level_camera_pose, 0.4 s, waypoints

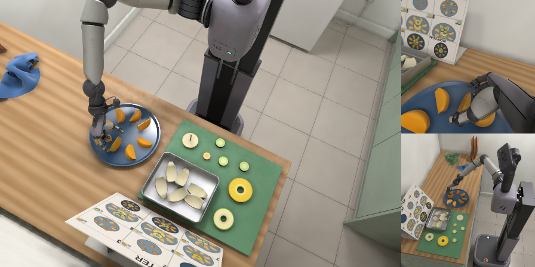R -224 949 401, 56 80 -21, -53 16 -83, 47, tips 13 -2 104, 13 80 105, 5 37 62, -9 33 56. Base. Camera 1016, 9 90 42, 100 -10 0
R444737350556580479447516417047t500500500i500500500m500500500r500500500 B500500500

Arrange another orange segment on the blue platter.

R442738351557580482452515414047i500499500
